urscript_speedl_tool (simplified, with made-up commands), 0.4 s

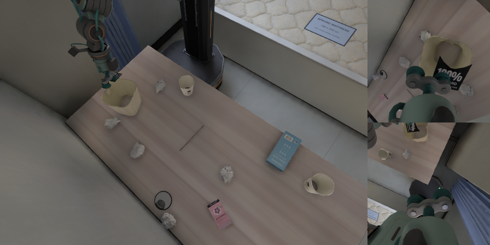R -377 339 688, 11 99 -12, -99 11 5, 40. L -337 575 409, -9 93 -35, 23 37 90, 0. Camera 780, -10 92 38, 99 10 0

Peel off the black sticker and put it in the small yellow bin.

right: speedl(in_tool([0.000, 0.000, 0.000, 0.00, 0.00, 0.00]), a=5)
right: rq_move(0)
left: speedl(in_tool([-0.005, 0.012, 0.054, 0.14, 0.00, 0.00]), a=5)
left: rq_move(255)
